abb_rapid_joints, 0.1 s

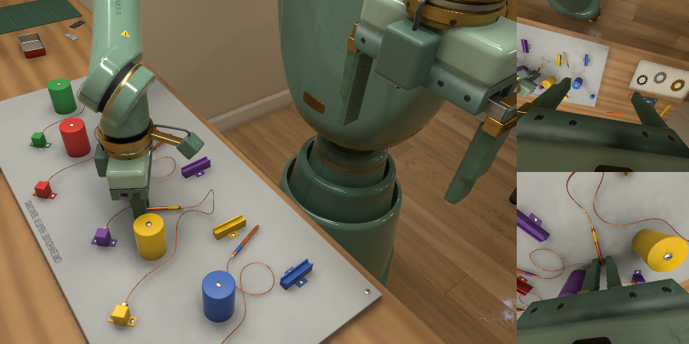R joints 99 -4 -106 60 -111 90 -112, 550 47 12, -1 0 -100, 52 86 0, 12. L joints 2 133 19 111 160 -95 57, 421 346 282, 0 0 -100, 0 100 0, 110. Torso joints 247. Camera 707 498 521, -47 -55 -69, -79 60 6
T_ROB_R: MoveAbsJ [99.1,-4.3,-105.5,59.7,-110.7,90.2,-112.0], vmax, fine, tool0;
T_ROB_R: g_MoveTo 12.0;
T_ROB_L: MoveAbsJ [1.9,133.2,18.5,111.4,160.1,-94.8,57.1], vmax, fine, tool0;
T_ROB_L: g_MoveTo 110.0;
Set_torso [246.6];

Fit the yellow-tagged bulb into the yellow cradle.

T_ROB_R: MoveAbsJ [99.0,-4.4,-105.5,59.3,-110.7,90.2,-112.2], vmax, fine, tool0;
T_ROB_R: g_MoveTo 0.0;
T_ROB_L: MoveAbsJ [1.8,133.3,18.6,111.4,160.1,-94.8,57.1], vmax, fine, tool0;
